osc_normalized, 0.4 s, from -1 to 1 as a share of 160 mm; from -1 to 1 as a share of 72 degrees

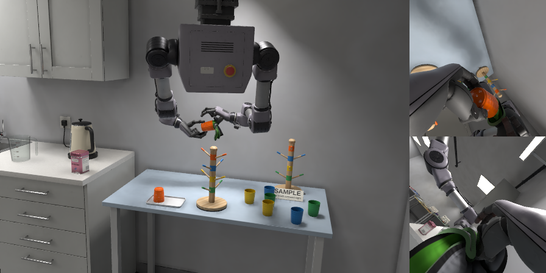R 532 -39 1203, 27 83 -49, -7 53 85, 56, tips 15 11 124, 24 82 125, 5 82 125, -11 40 66, -27 38 59. L 543 -30 1158, -21 -94 27, -1 27 96, 42, tips 12 -16 124, 23 -72 126, 5 -73 126, -12 -43 56, -28 -40 50. Base. Camera -1498 201 1568, 97 -11 -22, -11 -99 3

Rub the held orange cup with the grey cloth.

[-0.132, 0.018, -0.060, -0.090, -0.393, 0.074, 0.14, 0.000, 0.000, 0.000, 0.000, 0.000, 0.000, 0.000, 0.000, 0.000, 0.000, 0.000, 0.000, 0.000, 0.000, 0.000, -0.001, -0.004, 0.000, 0.028, 0.141, -0.025, 0.44, 0.003, -0.008, -0.002, 0.000, 0.000, 0.000, 0.000, 0.000, 0.000, 0.000, 0.000, 0.000, 0.000, 0.000, 0.000, 0.000, 0.000, 0.000]
